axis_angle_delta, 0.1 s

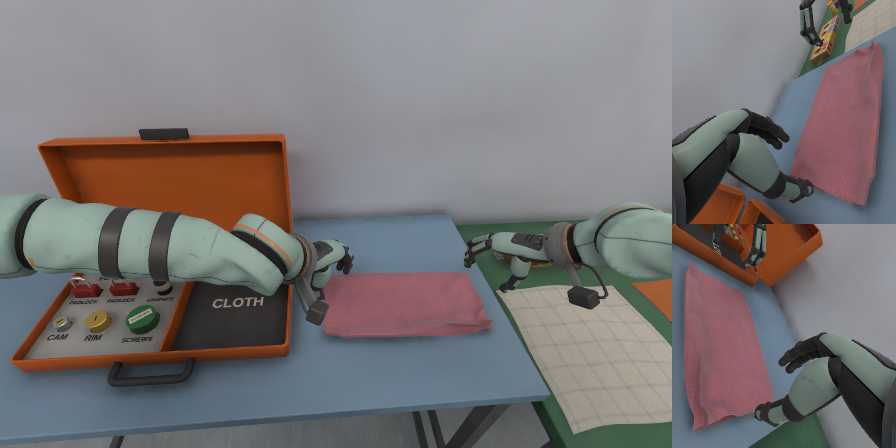R 503 -290 89, 14 9 -99, 76 63 17, 52, tips 13 7 105, 18 72 106, 4 72 106. L 500 -27 90, 14 -9 -99, -75 64 -16, 52, tips 13 -7 105, 18 -71 105, 4 -72 105. Base. Camera 165 -7 493, 77 -6 -64, -6 -100 1

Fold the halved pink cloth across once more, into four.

right position: 1.7 0.5 1.5; rotation: -0.21 0.38 0.90 8.3; gripper: 5.3; thumb: 0.0 0.0 0.0; index: 0.0 0.0 0.0; middle: 0.0 0.0 0.0
left position: 1.7 -0.3 1.5; rotation: 0.22 0.38 -0.90 7.8; gripper: 5.2; thumb: 0.0 0.0 0.0; index: 0.0 0.1 0.0; middle: 0.0 0.0 0.0
base: 0.0 0.0 0.0
